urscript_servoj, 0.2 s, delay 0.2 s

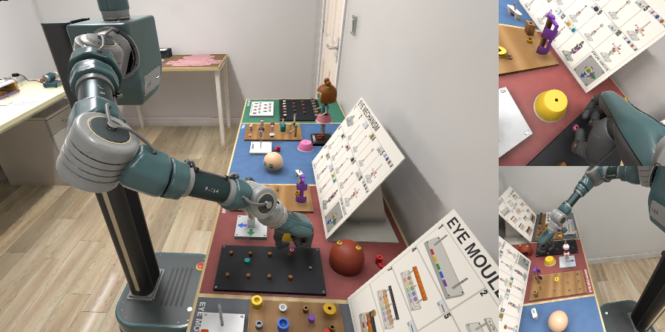R joints 65 66 -102 94 59 -20 22, 520 -289 16, 0 0 -100, 91 41 0, 8, tips 18 30 106, 18 65 107, 6 43 74, -10 40 66, -21 39 60. Torso joints 753. Base. Camera 473 -872 615, -8 85 -52, 100 8 -4
servoj([1.1326, 1.1580, -1.7820, 1.6373, 1.0315, -0.3536, 0.3911])
rq_move(232)
set_thumb([0.018, 0.030, 0.106])
set_index([0.018, 0.065, 0.107])
set_middle([0.006, 0.043, 0.074])
set_ring([-0.010, 0.040, 0.066])
set_little([-0.021, 0.039, 0.060])
set_torso([0.753])
set_base([0.000, 0.000, 0.0000])

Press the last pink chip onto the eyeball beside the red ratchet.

servoj([1.1274, 1.1553, -1.7767, 1.6386, 1.0217, -0.3562, 0.4018])
set_thumb([0.018, 0.030, 0.107])
set_base([0.000, 0.000, 0.0001])
